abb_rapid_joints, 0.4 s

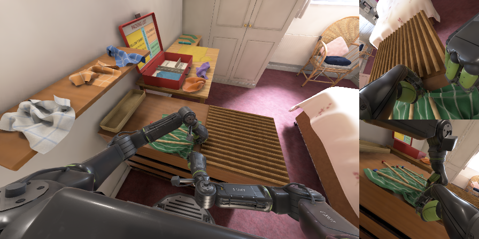R joints 36 27 -98 121 -25 -83 104, 335 18 711, 29 28 -91, 95 2 31, 0, tips 15 45 122, 21 56 125, 4 56 124, -13 52 122, -28 54 109. L joints 43 14 -56 83 55 -75 -30, 453 -10 706, -3 17 -99, -17 97 17, 5, tips 15 -36 125, 21 -55 125, 4 -56 125, -13 -57 121, -28 -59 109. Torso joints 351. Base. Head 12 50. Camera 96 17 1315, 63 13 -77, 21 -98 0
T_ROB_R: MoveAbsJ [36.1,26.6,-97.8,121.0,-24.5,-83.2,103.8], vmax, fine, tool0;
T_ROB_R: g_MoveTo 0.0;
T_ROB_R: Set_thumb [14.8,45.1,122.2];
T_ROB_R: Set_index [20.6,55.8,124.8];
T_ROB_R: Set_middle [4.1,55.9,124.0];
T_ROB_R: Set_ring [-12.6,51.7,121.9];
T_ROB_R: Set_little [-27.9,53.9,109.2];
T_ROB_L: MoveAbsJ [42.6,13.7,-55.5,83.0,54.7,-74.9,-29.8], vmax, fine, tool0;
T_ROB_L: g_MoveTo 4.6;
T_ROB_L: Set_thumb [14.7,-36.2,124.7];
T_ROB_L: Set_index [20.9,-55.3,125.5];
T_ROB_L: Set_middle [3.9,-56.3,125.3];
T_ROB_L: Set_ring [-12.9,-57.4,121.3];
T_ROB_L: Set_little [-27.9,-59.3,109.3];
Set_torso [351.1];
Set_base [0.0,0.0,0.0];
Set_head [11.9,50.0];

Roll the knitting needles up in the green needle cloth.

T_ROB_R: MoveAbsJ [36.1,26.6,-97.8,121.1,-24.6,-83.3,103.8], vmax, fine, tool0;
T_ROB_R: Set_thumb [17.0,55.1,118.2];
T_ROB_R: Set_index [20.1,47.5,121.7];
T_ROB_R: Set_middle [4.2,54.2,123.3];
T_ROB_R: Set_little [-27.8,53.9,109.2];
T_ROB_L: MoveAbsJ [42.8,15.4,-53.5,87.7,54.6,-76.5,-25.1], vmax, fine, tool0;
T_ROB_L: g_MoveTo 14.4;
T_ROB_L: Set_thumb [14.7,-34.8,124.2];
T_ROB_L: Set_index [21.0,-62.2,126.2];
T_ROB_L: Set_middle [3.9,-62.8,126.2];
T_ROB_L: Set_ring [-12.9,-59.6,121.3];
T_ROB_L: Set_little [-27.9,-61.5,109.4];
Set_base [0.1,-0.1,0.0];
Set_head [11.8,50.0];
